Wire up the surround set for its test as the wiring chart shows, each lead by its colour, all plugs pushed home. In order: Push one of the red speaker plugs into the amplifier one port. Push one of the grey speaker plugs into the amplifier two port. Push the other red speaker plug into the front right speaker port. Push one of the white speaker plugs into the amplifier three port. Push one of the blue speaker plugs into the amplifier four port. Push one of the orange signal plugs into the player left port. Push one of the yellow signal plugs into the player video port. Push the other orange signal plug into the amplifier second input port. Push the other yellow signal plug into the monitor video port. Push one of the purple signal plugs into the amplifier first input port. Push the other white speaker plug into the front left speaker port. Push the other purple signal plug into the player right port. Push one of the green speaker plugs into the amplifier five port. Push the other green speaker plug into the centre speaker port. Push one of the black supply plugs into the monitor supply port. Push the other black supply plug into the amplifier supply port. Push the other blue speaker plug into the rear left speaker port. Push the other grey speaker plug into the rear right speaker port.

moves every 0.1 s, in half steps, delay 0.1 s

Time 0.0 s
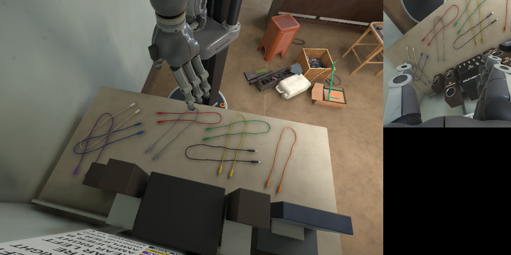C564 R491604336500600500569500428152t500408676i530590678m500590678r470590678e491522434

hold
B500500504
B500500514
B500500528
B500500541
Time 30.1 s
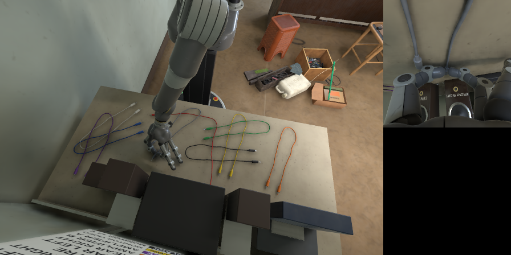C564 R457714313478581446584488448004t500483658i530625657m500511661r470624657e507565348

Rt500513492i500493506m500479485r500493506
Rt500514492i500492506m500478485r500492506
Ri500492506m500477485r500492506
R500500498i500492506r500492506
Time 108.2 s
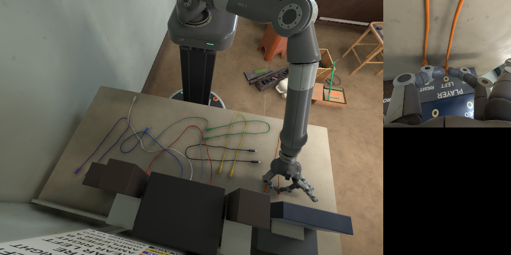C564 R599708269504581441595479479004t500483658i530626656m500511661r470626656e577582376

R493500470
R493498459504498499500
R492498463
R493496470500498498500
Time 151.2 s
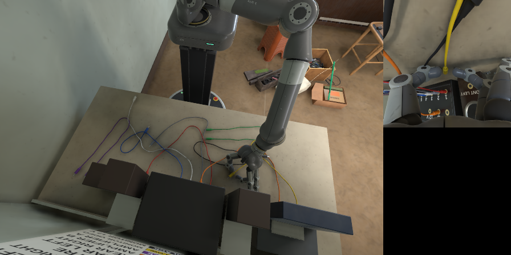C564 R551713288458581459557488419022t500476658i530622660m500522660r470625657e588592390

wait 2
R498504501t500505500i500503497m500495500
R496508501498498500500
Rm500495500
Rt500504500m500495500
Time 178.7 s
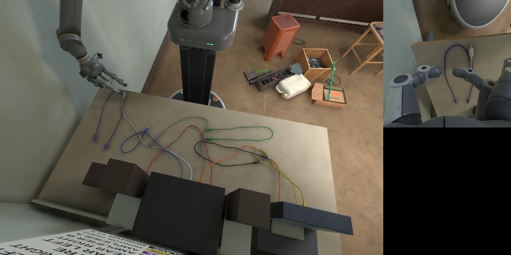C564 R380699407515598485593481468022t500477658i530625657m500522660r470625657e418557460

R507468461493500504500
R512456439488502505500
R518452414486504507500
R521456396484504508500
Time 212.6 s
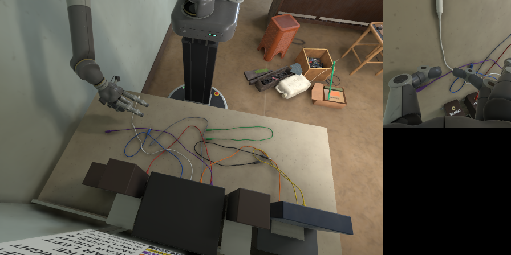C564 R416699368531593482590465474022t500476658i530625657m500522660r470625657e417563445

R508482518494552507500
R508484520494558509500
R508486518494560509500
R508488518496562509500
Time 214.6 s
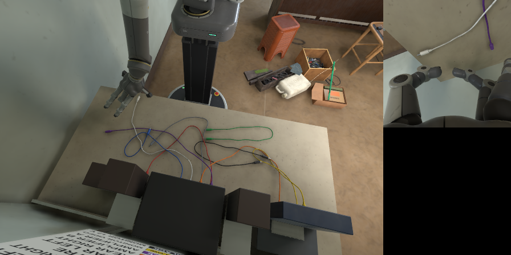C564 R420692384456590505446479418022t500476658i530625657m500522660r470625657e477535385

R501502496503520505500e504508491
R500504502503518503500e464498514
R500504508504518499500
R503502505504518499500e468500515
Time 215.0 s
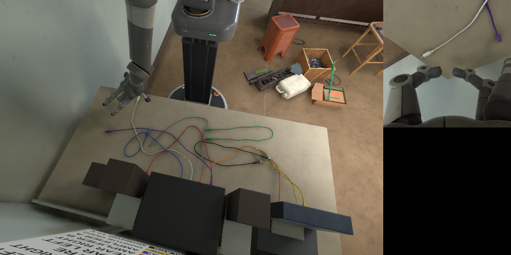C564 R420692385456588514434479428022t500476658i530625657m500522660r470625657e480537382

R506502501504518501500
R501502502504516501500e468502513
R499504506504524501500e455506518
R498506510506542501500e440516521
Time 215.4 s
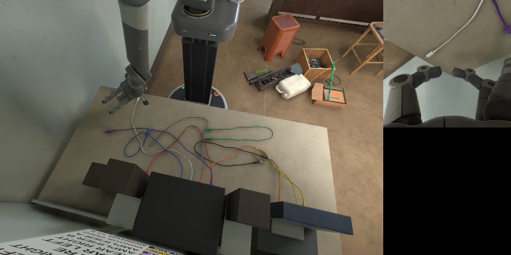C564 R421693386458588523425481436022t500476658i530625657m500522660r470625657e473537385

R501508513510554500500e439528514
R501510513511560498500e449534506
R503512513511560496500e445542505
R501516515511560496500e427548520
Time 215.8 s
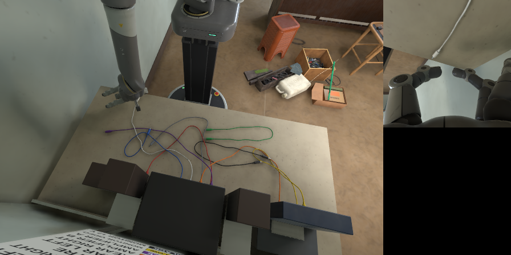C564 R421694389470586542407483468022t500476658i530625657m500522660r470625657e462542388

R499518514511558496500e416552533
R497518514509550496500e421552537
R498516510505540495500e436544534
R500512508503526497500e459530525
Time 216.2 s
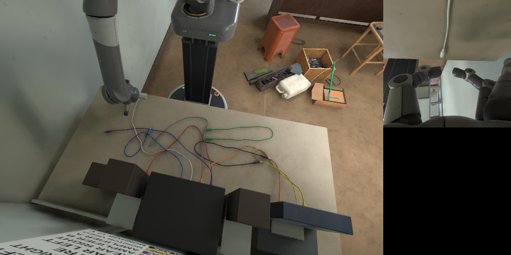C564 R422698392493582557401487508022t500476658i530625657m500522660r470625657e446553393

R499506504502512499500e478516515
R500502502
hold
hold
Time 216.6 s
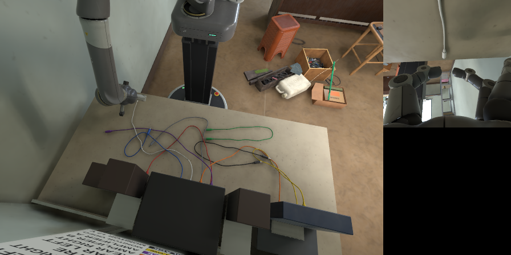C564 R422699393502581558403488520022t500476658i530625657m500522660r470625657e440557397

R500508502500502500500e493506504
R501520504e484518508
R500538508500504500500e470538515
R502552509500506500500e460552521
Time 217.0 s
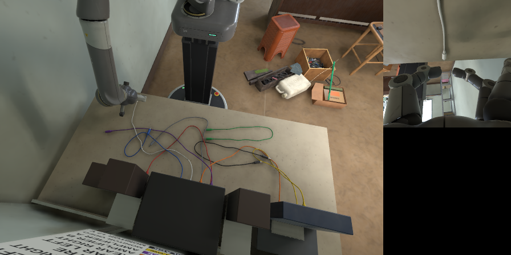C564 R422701393503581558403488521022t500476658i530625657m500522660r470625657e438559398

R501550506e462552522
R501538502500502500500e471542520
R502524500498502501500
R502514500
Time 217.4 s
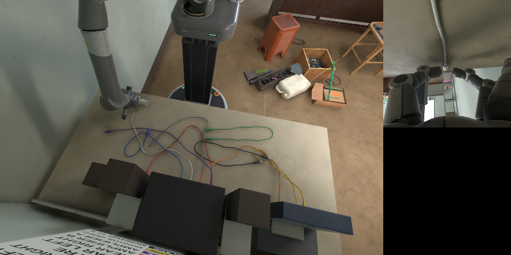C564 R422712395505581559404488524022t500476658i530625657m500522660r470625657e430570402

hold
R500502500500500500500
hold
hold
R500504500500498500500t500504500m500495500
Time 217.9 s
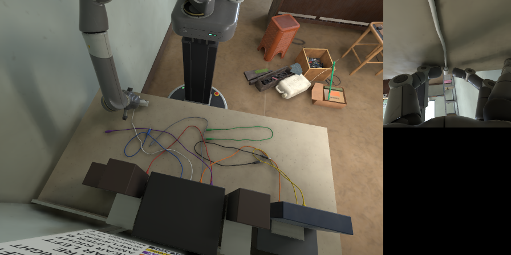C564 R422713395505581558404488525022t500476658i530625657m500522660r470625657e430571402

R500508500
R500508502500498500500m500495500
Rt500503501m500495500
Rm500495500
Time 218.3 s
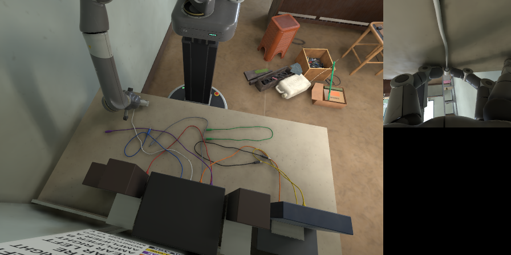C564 R423714394504581558403488523014t500479657i530625657m500517660r470625657e430572402

Rt500498501m500495500
Rt500497501m500495500
Rm500495500
R498506501t500501501i500499501m500498499r500499501
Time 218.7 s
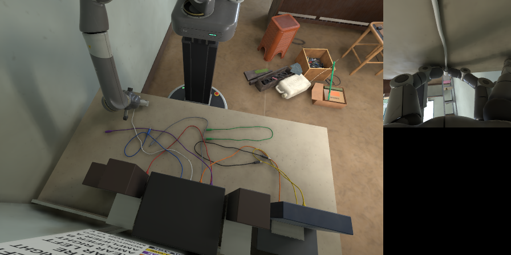C564 R423714395504582558403488523009t500479656i530625657m500511660r470625657e429572403

Rt500504500i500496504m500497497r500496503
Rt500505500i500494505m500496497r500495504
Ri500494505m500496498r500494505
Rt500504500m500495498r500494505
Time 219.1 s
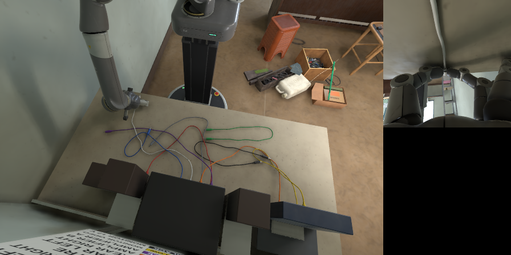C564 R423714394504582558403489523005t500480656i530621660m500509659r470621660e429572403

R498504501t500505499i500494504m500493497r500493505
R498502501t500506499i500494505m500492496r500494504
R500494502t500506498i500493505m500491495r500495503
R501484502t500507497i500492505m500490494r500497502
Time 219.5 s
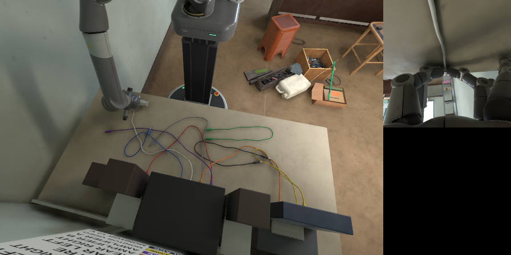C564 R422714394504582558404488523005t500481658i530618663m500509660r470613666e430571402

R502464500t500508496i500495503m500489494r500497502
R505446495500496500500i500494504m500488494r500496503
R517434488500488500500i500494504m500489494r500493504
R530426476502480500500i500492505m500488493r500492505
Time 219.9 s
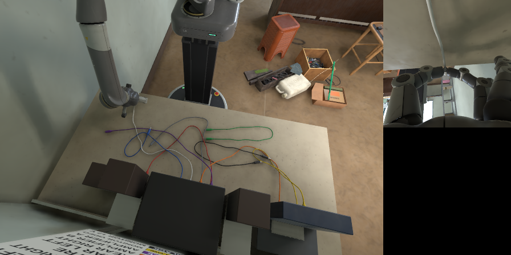C564 R423705394502582558403488521004t500481658i530610668m500509660r470609668e431565404

R550428461502466500500t500510495i500492505m500486492r500492505
R570436447502454500500i500492504m500485491r500492504
R582446439501448502500t500511494m500484490
R585456436501446502500i500496502m500483490
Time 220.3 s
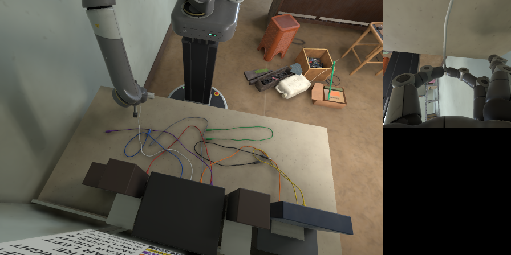C564 R435689384485582556401487492004t500482658i530600674m500509660r470599674e441551400

R587466436502444500500i500497501m500485491r500498501
R587472436500442500500t500508496i500496502m500488494r500497502
R587476436500442502500t500509495m500487492e560486465
R587478438500444502500t500510494m500485491r500498501
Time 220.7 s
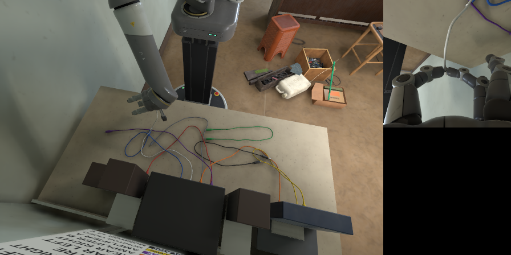C564 R454682370461581544414485451004t500482659i530596676m500509661r470596676e456544390

R585482438500444500500t500511493m500483489
R585486438498442500500t500513492m500481487
R585490438498442500500t500514492m500479486
R585492438498442501500t500515491m500478485e545504474
